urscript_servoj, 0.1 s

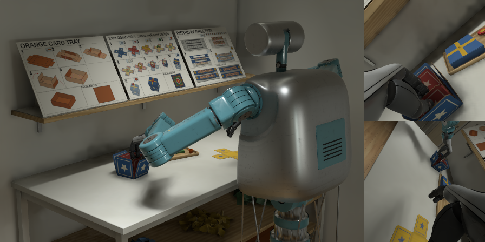R joints 117 71 -124 130 77 -39 -6, 413 -229 124, 13 -12 -98, 43 90 -5, 96, tips 15 -28 114, 21 121 114, 4 122 115. L joints 53 45 -57 108 18 -75 66, 574 239 70, 17 2 -99, -97 -18 -17, 0, tips 16 -42 123, 22 -57 127, 4 -57 127. Torso joints 282. Base. Camera -1038 1564 740, 70 -68 -24, -69 -72 1
servoj([2.0486, 1.2428, -2.1665, 2.2765, 1.3473, -0.6806, -0.1032]) # right
rq_move(0) # right
set_thumb([0.015, -0.028, 0.114]) # right
set_index([0.021, 0.121, 0.114]) # right
set_middle([0.004, 0.122, 0.115]) # right
servoj([0.9212, 0.7782, -0.9932, 1.8793, 0.3182, -1.3036, 1.1479]) # left
rq_move(254) # left
set_thumb([0.016, -0.042, 0.123]) # left
set_index([0.022, -0.057, 0.127]) # left
set_middle([0.004, -0.057, 0.127]) # left
set_torso([0.282])
set_base([0.000, 0.000, 0.0000])

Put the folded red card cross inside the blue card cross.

servoj([2.0482, 1.2426, -2.1667, 2.2763, 1.3459, -0.6801, -0.1026]) # right
servoj([0.9211, 0.7777, -0.9933, 1.8782, 0.3180, -1.3029, 1.1479]) # left
rq_move(221) # left
set_thumb([0.016, -0.034, 0.123]) # left
set_index([0.022, -0.063, 0.126]) # left
set_middle([0.004, -0.063, 0.126]) # left
set_base([0.000, 0.000, 0.0005])
